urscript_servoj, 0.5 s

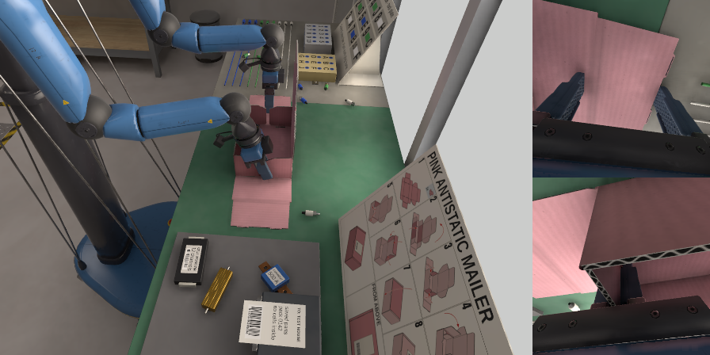R joints -15 4 90 -5 -75 14, 523 -116 19, 35 1 -94, -3 100 0, 7. L joints 4 12 82 2 -94 -2, 506 236 14, 0 -3 -100, -2 100 -3, 94. Torso joints 816. Base. Camera 568 -815 731, -5 69 -72, 100 8 1
servoj([-0.2566, 0.0688, 1.5744, -0.0821, -1.3012, 0.2385]) # right
rq_move(237) # right
servoj([0.0615, 0.2072, 1.4261, 0.0312, -1.6370, -0.0350]) # left
rq_move(0) # left
set_torso([0.816])
set_base([0.000, 0.000, 0.0000])

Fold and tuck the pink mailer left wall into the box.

servoj([-0.2576, 0.0715, 1.5298, -0.0832, -1.2593, 0.2425]) # right
rq_move(245) # right
servoj([0.0475, 0.2126, 1.4636, 0.0472, -1.6818, -0.0178]) # left
rq_move(1) # left
set_torso([0.815])
